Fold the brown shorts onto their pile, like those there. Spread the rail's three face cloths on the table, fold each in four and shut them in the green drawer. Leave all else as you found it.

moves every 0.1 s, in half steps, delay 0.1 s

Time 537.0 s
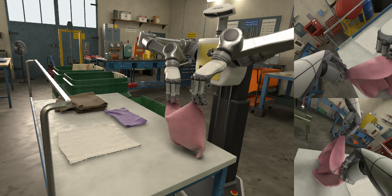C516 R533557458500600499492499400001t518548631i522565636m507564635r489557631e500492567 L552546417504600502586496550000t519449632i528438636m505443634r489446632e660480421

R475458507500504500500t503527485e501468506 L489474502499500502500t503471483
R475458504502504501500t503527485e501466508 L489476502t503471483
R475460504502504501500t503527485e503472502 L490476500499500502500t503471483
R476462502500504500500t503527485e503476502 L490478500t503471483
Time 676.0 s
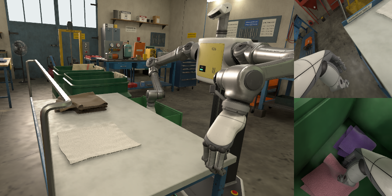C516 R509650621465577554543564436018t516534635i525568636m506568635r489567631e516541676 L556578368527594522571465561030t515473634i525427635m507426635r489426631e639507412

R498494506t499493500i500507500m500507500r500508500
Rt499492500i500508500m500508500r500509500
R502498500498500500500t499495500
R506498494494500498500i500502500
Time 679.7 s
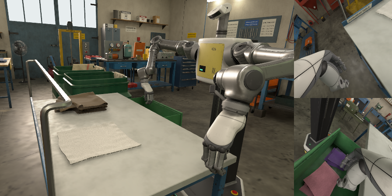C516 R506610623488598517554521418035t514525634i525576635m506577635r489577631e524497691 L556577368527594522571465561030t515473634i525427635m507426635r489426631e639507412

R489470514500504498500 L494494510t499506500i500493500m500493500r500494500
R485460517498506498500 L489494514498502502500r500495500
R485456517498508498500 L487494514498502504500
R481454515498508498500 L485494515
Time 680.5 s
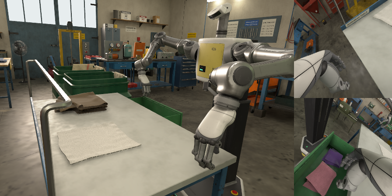C516 R499593627492598516545518412042t514521634i525580635m506580635r489581631e532486694 L549576374523595519573470561043t514479634i525420635m507419635r489419631e638507412

R478452489498514498500 L479494521498502504500
R475450479498516500500 L477492521498502504500
R471450471496518500500 L475492523498502504500
R466448461496520498500 L473492525
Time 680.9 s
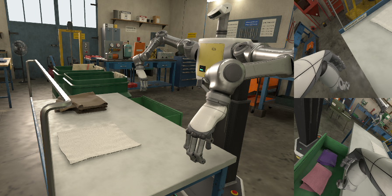C516 R493582623494599515534516407042t514521634i525580635m506580635r489581631e533484694 L544575378521596517575473560043t514479634i525420635m507419635r489419631e637508412

R464448455496522498500 L471492527498502504500
R460450444496524500500 L469492529498502504500
R456454440496524500500e467498477 L469492527498502504500
R456462438496524500500 L469492527498502504500
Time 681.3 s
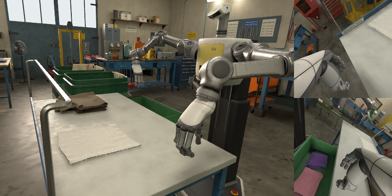C516 R486573613498599513521514403042t514521634i525580635m506580635r489581631e530484692 L538573383519597516576475560043t514479634i525420635m507419635r489419631e635509412

R457468434496526500500 L467492529496502504500
R463480434496526500500 L465492531496502504500
R465486435494524502500 L465490531498500504500
R469492433494524504500 L463492533498500504500
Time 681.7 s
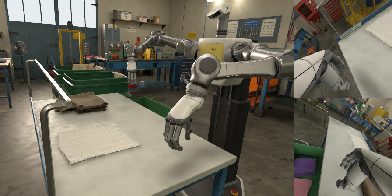C516 R476567597501599511500511401042t514521634i525580635m506580635r489581631e520485685 L529572389517598513578479559043t514479634i525420635m507419635r489419631e630511412

R471494429494526502500 L461492532498502504500
R473494423494526502500 L461492530498502504500e466506503
R473494419494526504500 L461492530498502506500
R475496415494526504500 L459494532496502506500
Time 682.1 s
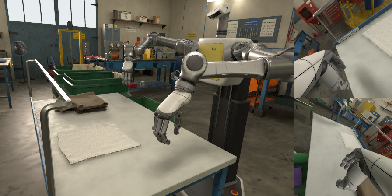C516 R470566581502600507482507402042t514521634i525580635m506580635r489581631e511489677 L521571395514598511579482559043t514479634i525420635m507419635r489419631e624513412

R479496413494526504500 L457494532496502504500
R480496411496526504500 L457494532498502504500
R480498409496526504500 L459494532498502504500
R480498409494524504500 L457494532496502506500
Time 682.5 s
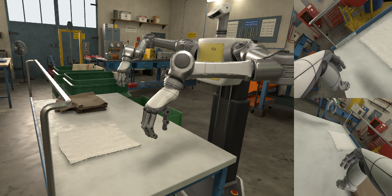C516 R465566562502600504463505407042t514521634i525580635m506580635r489581631e501494665 L511570402511599509580485558043t514479634i525420635m507419635r489419631e616516414

R480498409494524504500 L457494532
R480498411496524504500e459526420 L457494532498502504500
R477498413498522504500e463524420 L457494532498502504500
R477498417498520504500e467528417 L457496532496502506500
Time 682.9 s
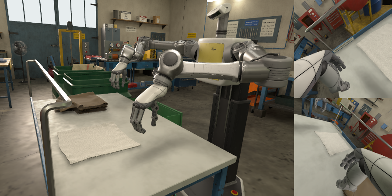C516 R460565543502600501448502415042t514521634i525580635m506580635r489581631e493499650 L502569408509599507581489557043t514479634i525420635m507419635r489419631e608518416

R475500419498520504500e471532421 L457496532
R475500421496518504500e475526419 L455494530498502504500
R475504425498516504500 L457496530498502504500
R475502427498516504500 L457494530496502506500
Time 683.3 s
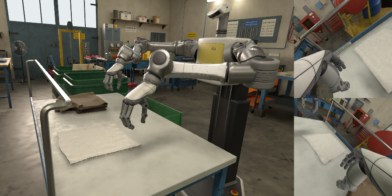C516 R454565526500600500437500422043t514521634i525580635m506580635r489581631e488504633 L492569414506600505582492557043t514479634i525420635m507419635r489419631e600520419

R477504427498516502500 L461496530496502506500
R477502429498516504500 L461496528
R477504433500516504500 L461498526498502504500
R477504435500514504500 L461498526496502504500
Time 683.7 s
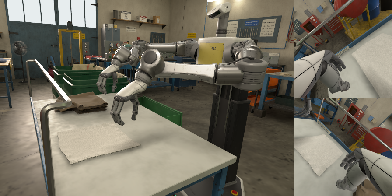C516 R448566511500600499428499430043t514521634i525580635m506580635r489581631e487507617 L483568420503600503583496556043t514479634i525420635m507419635r489419631e592522422

R476504437498512502500 L463496525496502504500
R476504439498512502500e507512422 L465496525498502504500
R478504443498512504500e509508424 L467496525498502504500
R480504445500510504500 L469498523498500504500
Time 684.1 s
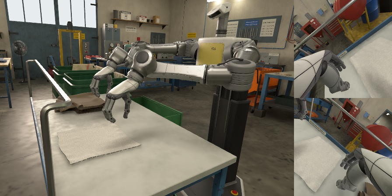C516 R444567498499600498423498436043t514521634i525580635m506580635r489581631e487509605 L476568424501600501584498555043t514479634i525420635m507419635r489419631e587523425

R482506449500508502500 L471498521498500504500
R482504451500508502500 L471498521498502504500
R482506455498508502500 L473496519496502504500e471500519
R484504457500508502500 L475496519e471498519
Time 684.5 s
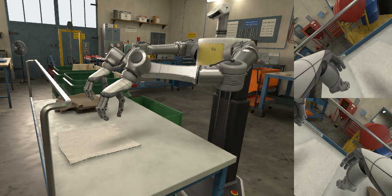C516 R439568486499600498419498442043t514521634i525580635m506580635r489581631e491510587 L468569428499600500584501554043t514479634i525420635m507419635r489419631e580524429

R484504461500508502500 L477496515498500504500e473498517
R485504463500506504500 L481498515e477504517
R487504469500504504500 L483498513498502504500
R493502482500502502500 L490498510
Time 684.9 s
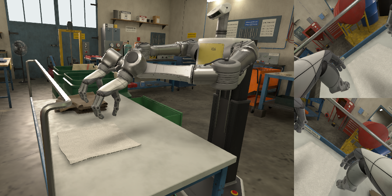C516 R436569477498600499416497446043t514521634i525580635m506580635r489581631e496511574 L464568430497600498584503553043t514479634i525420635m507419635r489419631e576524431

hold
hold
hold
hold
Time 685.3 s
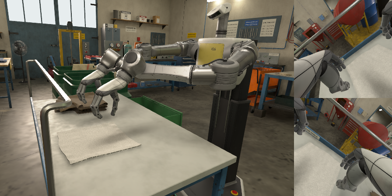C516 R435569476498600499416497446043t514521634i525580635m506580635r489581631e496512573 L463568431496600498585504553043t514479634i525420635m507419635r489419631e576524432

hold
R504500504
R504500506
hold
hold
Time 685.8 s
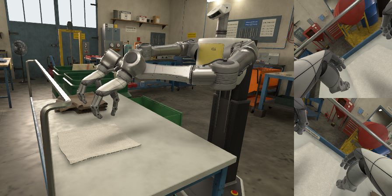C516 R435569477497600499416497446043t514521634i525580635m506580635r489581631e496512573 L463569430496600498585504553043t514479634i525420635m507419635r489419631e576524432

hold
L502498504
R502504504e504510490 L502504504e492508506
R502518504e504524490 L502518504e492522506
R502536504e504542490 L502536502e492540508
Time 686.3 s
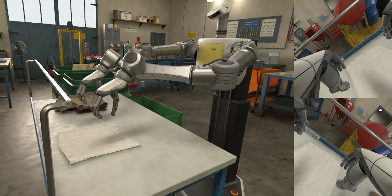C516 R435571477497600499416497446043t514521634i525580635m506580635r489581631e496514573 L463570431496600498585504553043t514479634i525420635m507419635r489419631e576526432

R502548502e506552488 L500548502e492548508
R502554502e506556490 L500554502e492552508
R502550504e504554490 L502548502e492550506
R504546504e504554492 L504546504e494550506
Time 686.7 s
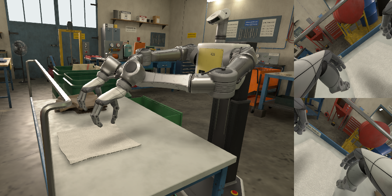C516 R435581477497600499416497446043t514521634i525580635m506580635r489581631e497524573 L463580431497600498585504553043t514479634i525420635m507419635r489419631e576537432

R504540504e504550492 L502540504e492546506
R504542504e504550490 L502540504e492548508
R502538504e504546490 L502536502e492544506
R502528504e504538492 L502526502e492536504
